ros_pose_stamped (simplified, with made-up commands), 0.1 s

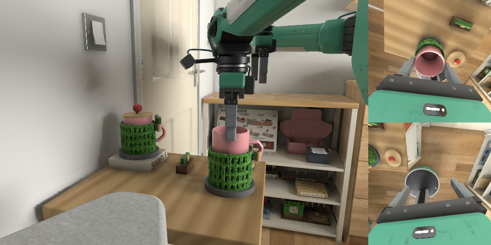R 403 -190 1023, -1 -1 -100, 0 -100 1, 110. L 519 109 930, -1 0 -100, -11 -99 0, 78. Camera 588 691 1070, 5 -98 -21, -100 -5 -1
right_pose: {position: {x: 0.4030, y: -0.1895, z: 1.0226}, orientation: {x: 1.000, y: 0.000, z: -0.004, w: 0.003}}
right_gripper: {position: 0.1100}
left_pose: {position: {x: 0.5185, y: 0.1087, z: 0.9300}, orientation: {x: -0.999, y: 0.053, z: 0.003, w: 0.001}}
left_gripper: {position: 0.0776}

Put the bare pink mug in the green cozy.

right_pose: {position: {x: 0.4029, y: -0.1896, z: 1.0227}, orientation: {x: 1.000, y: 0.000, z: -0.003, w: 0.003}}
left_pose: {position: {x: 0.5174, y: 0.1087, z: 0.9121}, orientation: {x: -0.999, y: 0.052, z: 0.003, w: 0.001}}
left_gripper: {position: 0.0667}
